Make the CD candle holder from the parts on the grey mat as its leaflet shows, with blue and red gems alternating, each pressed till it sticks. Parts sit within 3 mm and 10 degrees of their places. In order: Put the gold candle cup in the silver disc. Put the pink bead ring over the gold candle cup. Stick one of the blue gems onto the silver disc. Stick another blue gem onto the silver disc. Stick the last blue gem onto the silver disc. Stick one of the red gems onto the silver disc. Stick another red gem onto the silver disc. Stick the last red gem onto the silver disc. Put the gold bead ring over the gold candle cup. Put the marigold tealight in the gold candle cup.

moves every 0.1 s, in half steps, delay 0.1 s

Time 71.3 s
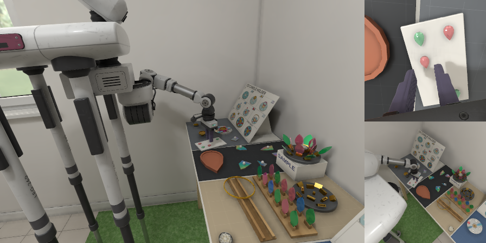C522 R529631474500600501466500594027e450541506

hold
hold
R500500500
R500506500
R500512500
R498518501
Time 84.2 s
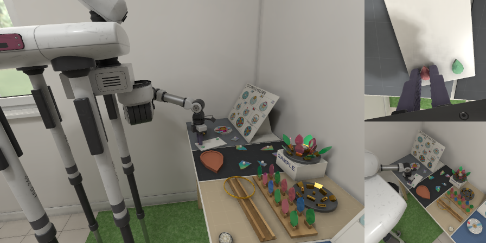C522 R516637482499600501534501406014e432555505

hold
R499496498
R500486500
R501466502500508497500
R506448505505522494500
R528438521519542486500
R556438541533558478500
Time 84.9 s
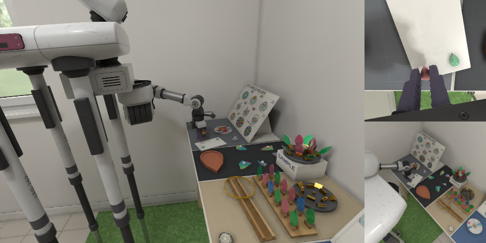C522 R518628483505600505520504402014e430549504

R584456559536564478500
R603476570529562486500
R612494576522558496500e568504514
R612500576520556503500e580508513
R611504574516554508500
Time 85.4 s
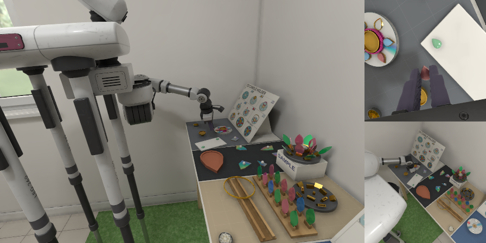C522 R543622500522595520470527409014e443547506

R608504574510554513500
R596512568495554526500
R579522556483556538500
R552534533476552538500
R528542514480546530500
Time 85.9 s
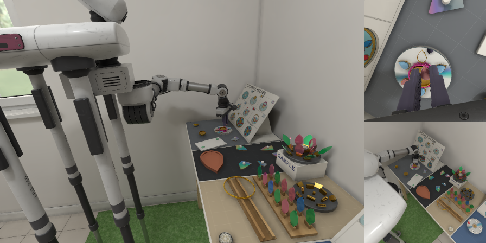C522 R565625515508599507427510432014e471551505

R509540506489532518500
R501530502496518508500
R498518501
R500506500500502500500
R500500500
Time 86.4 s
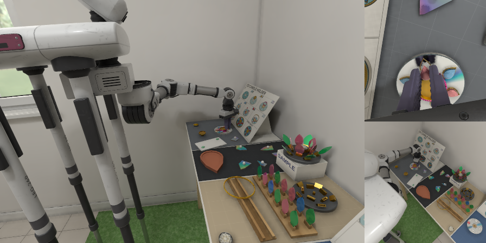C522 R566632516500600501417501444014e478555504

hold
hold
R500506500
R500514500
R502522499
R502524499
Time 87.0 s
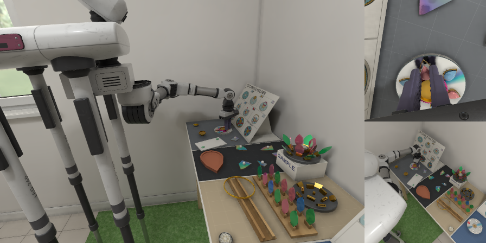C522 R566633516500600501417501444014e478556504

R500520497
R499512498
R500504500
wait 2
R500504500498500501510
R500504500498500501509
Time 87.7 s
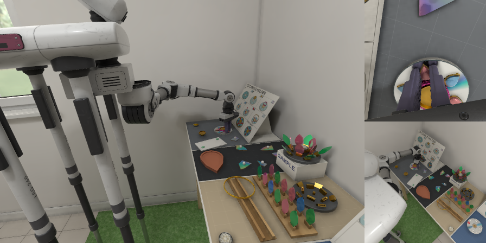C522 R566636515500600501417501444014e479558504

hold
R500504500500500500500
hold
hold
hold
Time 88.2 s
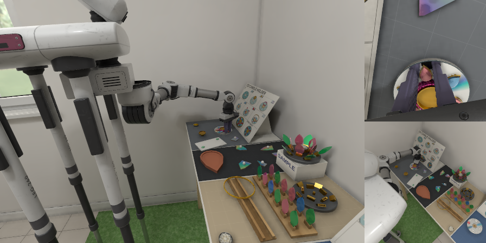C522 R566637515500600501417500444023e479558504

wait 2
R500494500
R500488500498500501488
R498484501
R498488501
R498494501
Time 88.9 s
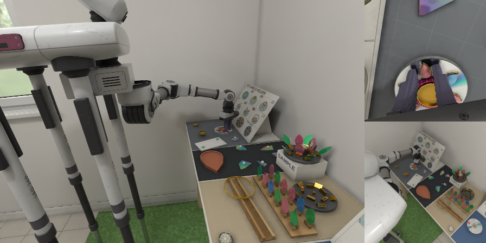C522 R566635516500600500417500444019e479557504

hold
R500500500500500500489
hold
hold
R500508500
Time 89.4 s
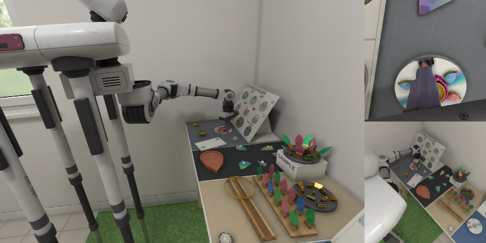C522 R566634516500600500417500444000e478557504

R500516500
R500516500
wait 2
R500508500
hold
R500506500
R500504500
R500498500
R500490500500502500500
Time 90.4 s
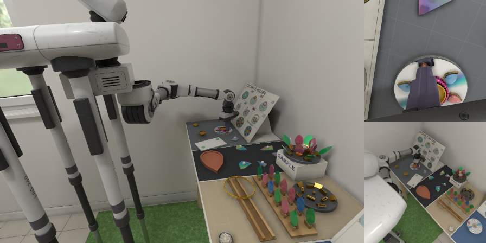C522 R566635516500600500417500444000e479557504

R499468498500514497500
R498448491502530496518
R494444462505556494500e470474507
R492456426507576492500
R485476394508582491500
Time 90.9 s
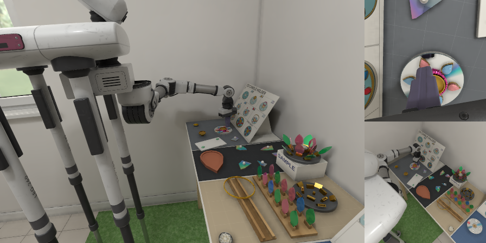C522 R565626511503600502405503469006e473552505

R482488376508580491500
R479496366508576494500
R478498364508574494500
R479500363508574494500
R479500363510574493500
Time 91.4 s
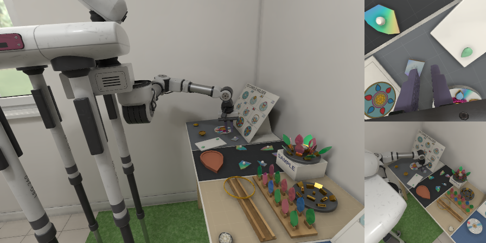C522 R560624479512599505407509536018e469548505

R479500363510574493500
R479498363510574493500e532498493
R478498364508574491500
R478498361508574491500
R478498361508574491500
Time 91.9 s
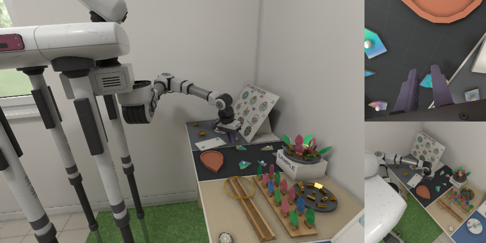C522 R554624445521598503448509585018e478546503

R478498361508572491500
R478500364508570491500e580502470
R479500368506568491500
R482500386506560491500
R484500409504550492500
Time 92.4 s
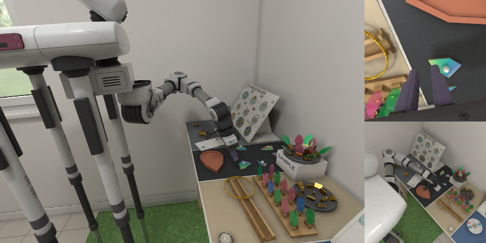C522 R549624411528596494508504600018e498546494

R491506444504536495500
R496512475502524496500
R501510494
R500504500502504499500
hold
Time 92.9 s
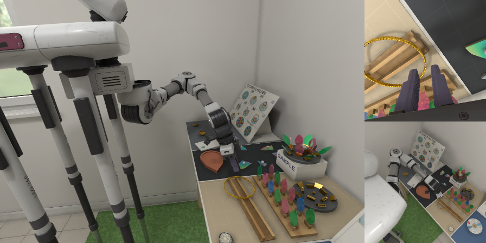C522 R547625401530595490531501595018e504546491

hold
R503510500
R506520498
R512532496
R515536494500498500500
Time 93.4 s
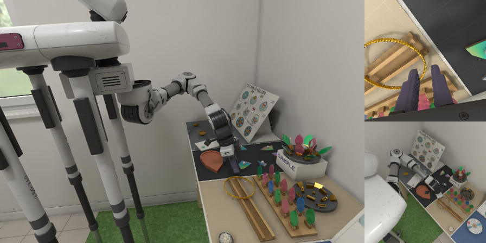C522 R548628401530595490531500595018e505548490

R511534494
R506528498
R502520499
R500512500
hold
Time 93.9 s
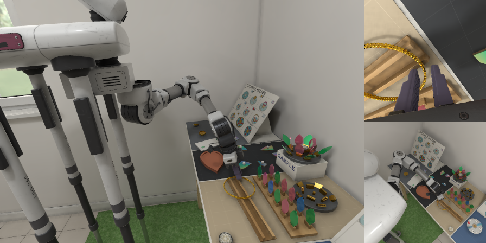C522 R550635401530595491530500595018e507552489

hold
hold
R500500500499500498482
hold
R499500498
Re500506500
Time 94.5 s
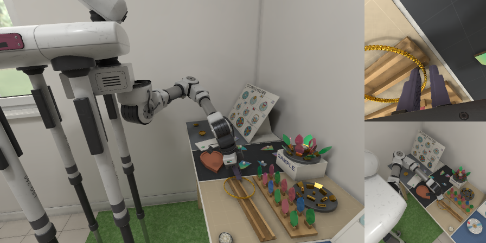C522 R550635401531595490530500595005e507553489

hold
hold
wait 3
R500494500
R498486501
R487468500
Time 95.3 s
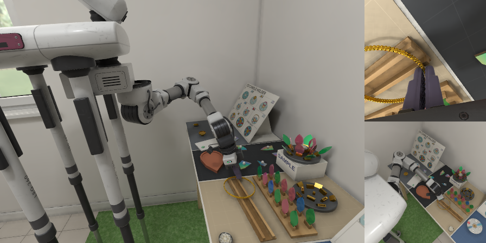C522 R550635401531595490530500595004e507553489

R472454503498498501500
R464444532498482501500
R467444570498466501500
R483462608500458500500e398472551
R499484631503458500500e389482549
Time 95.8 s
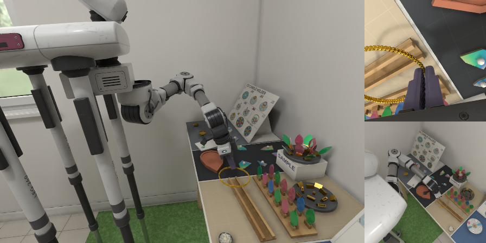C522 R543623409531595494516501599004e493544497

R509500641504458502500e391486542
R510502643504460502500e399484528
R510502643506460501500e407486522
R507502642506460501500e415492516
R508500644504460502500
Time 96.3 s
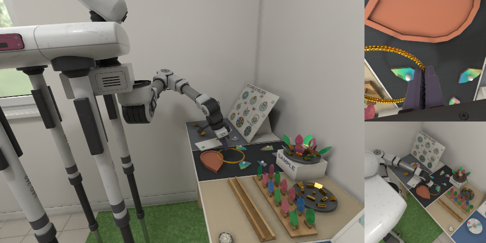C522 R545622444530595508480498598004e468541505

R507502642502460503500
R509500641503462500500
R507500640503462500500
R507500640500462500500
R506502638500460500500e471510502
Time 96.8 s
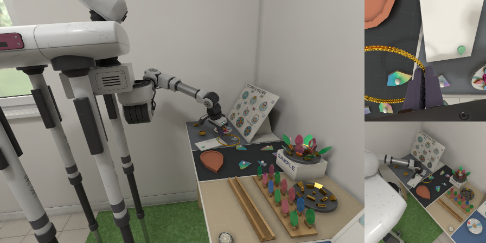C522 R547622479524595519449496586004e454539506

R506502638500460500500e480516503
R506502638500462500500
R506500638500462497500
R505504629500464497500
R505516606500464497500
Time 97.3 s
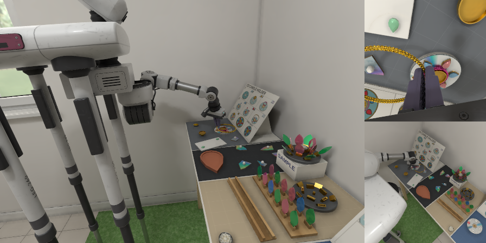C522 R549622514518595525423497564004e451543506

R505528576499466496500
R503534540499474496500
R501528514499486496500
R500516500
R502506499500498500500
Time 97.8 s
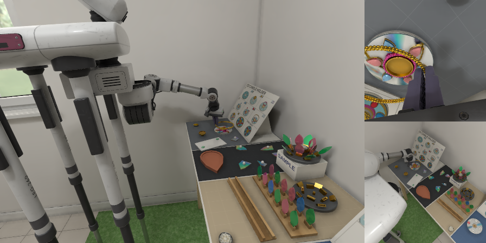C522 R549629528515595528411500546004e454548507

hold
hold
hold
R497504502
R495510506500502500500
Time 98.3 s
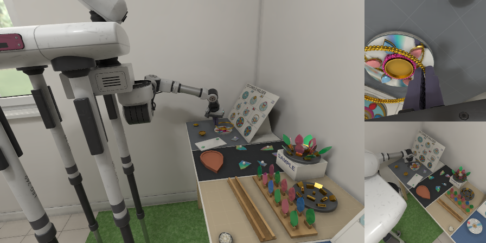C522 R549629528514595528411500546004e454548507

R491518512502502499500
R489520516502504499500
R491522514
R494522509
R500520503
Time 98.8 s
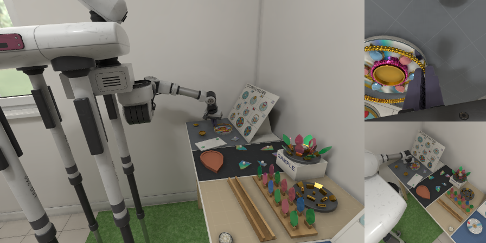C522 R547634531515595528412500548004e453551507

R501518502
R500514500
R500510500
hold
R499508498
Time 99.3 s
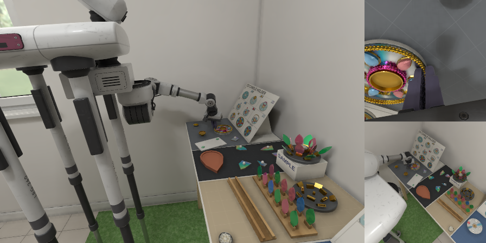C522 R548636531516594529412500548004e453552507

hold
hold
R500500500500500500500
hold
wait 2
R500500500500500500510
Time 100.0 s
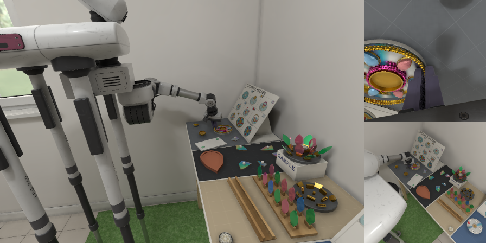C522 R548636531516594529412500548004e453552507

R500502500500500500509
hold
hold
hold
hold
hold
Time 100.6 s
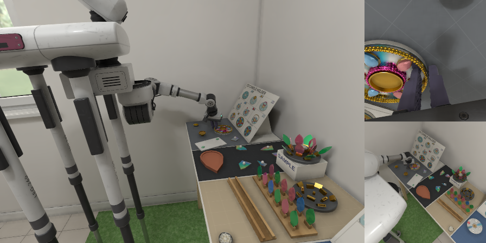C522 R548636531516594529412500548013e453552507

hold
hold
R500496500498500501500
R499488498
R494466502497500500500
R484448509499498498540
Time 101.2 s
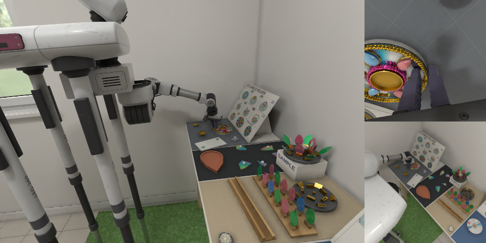C522 R548635531516595529412500548013e452550507

R448448534500496497540
R410464557502494499540
R384484575503494500540
R382494573503496500528
R397502562503496500500
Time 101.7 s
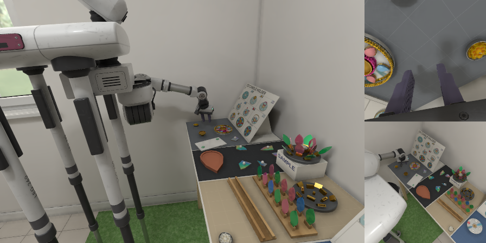C522 R529626543516594530410501544048e433544504

R418506551503496500500
R450514533
R475520516
R492514503500498500500
hold
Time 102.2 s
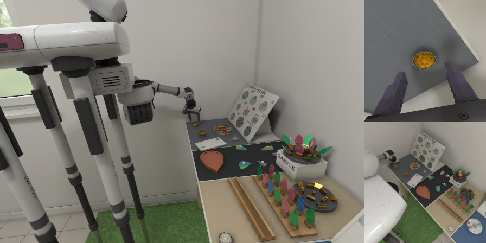C522 R515628552515594532410500543055e425545502

hold
hold
R505508504
R507516510
R512526516
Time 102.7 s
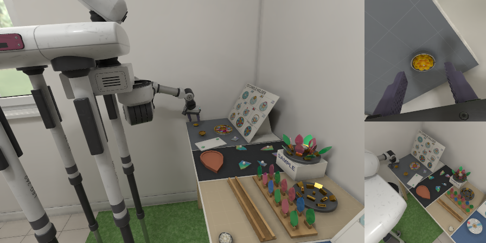C522 R515630553515594532409500542055e426547503

R514528519
R512528513e515524506
R505526506503500500500e508520504
R500520500e501516502
R500510500
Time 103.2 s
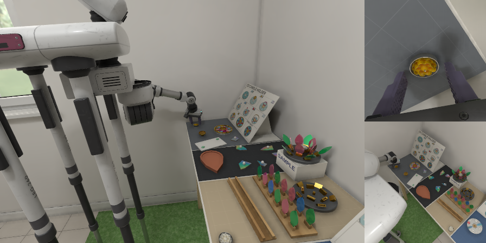C522 R517636555515593533409499542055e429551504

R500506500
R500502500
hold
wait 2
R500500500498500501482
hold
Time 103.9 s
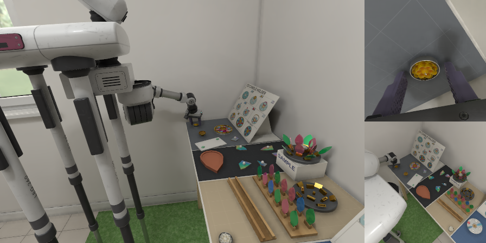C522 R517637555515593533409500542055e429552504

hold
hold
hold
hold
hold
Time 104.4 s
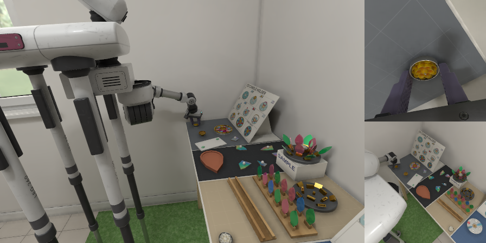C522 R517637555514594532409499542040e430552504

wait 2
R500494500
R500488500
R500472500500502500500
R505456496500504500500
R527438482501512502500
R555434464502520503500
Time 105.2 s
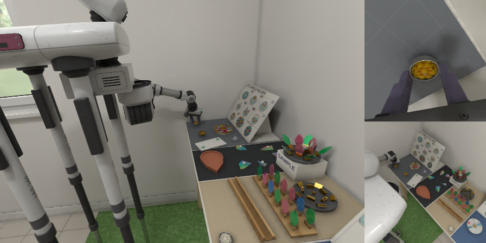C522 R518631555515594532410499543040e429547504

R584452445501524502500
R598478434500522500500
R603494430499518498500
R604498429499518498500
R603500430498518497500
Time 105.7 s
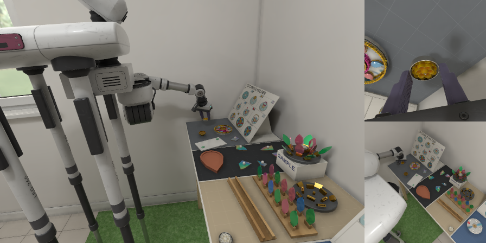C522 R539622540520594529419498559040e444544506

R598502434498516497500
R582506443499514498500
R564510455500514500500
R538516474500510500500
R516520488500506500500
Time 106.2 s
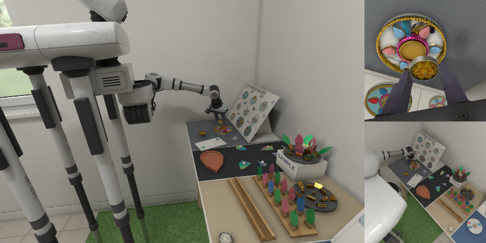C522 R560624526524594526428500569040e459546507

R503514498
R500506500500502500500
hold
hold
hold
